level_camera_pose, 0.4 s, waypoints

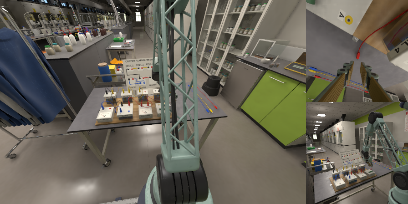R 204 566 790, 51 80 31, -52 0 86, 26. Base. Camera 645, 0 63 78, 100 0 0
R551642448551580531448500586026 B500500500

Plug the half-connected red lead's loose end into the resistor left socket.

R551653448551581530449501586026
